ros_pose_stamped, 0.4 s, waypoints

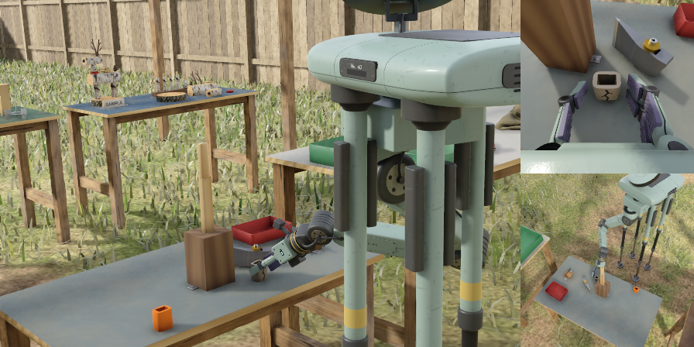R 711 86 43, 70 40 -59, 49 -87 -1, 65. Base. Camera -1097 818 784, 90 -37 -24, -39 -92 -4
pose: {position: {x: 0.7112, y: 0.0861, z: 0.0427}, orientation: {x: -0.862, y: -0.224, z: -0.439, w: 0.118}}
gripper: {position: 0.0651}
base: {forward: 0.0000, left: 0.0000, turn_left: 0.000}

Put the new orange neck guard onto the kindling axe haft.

pose: {position: {x: 0.6929, y: 0.0836, z: 0.0566}, orientation: {x: -0.887, y: -0.180, z: -0.417, w: 0.085}}
gripper: {position: 0.0663}
base: {forward: -0.0001, left: 0.0002, turn_left: 0.000}
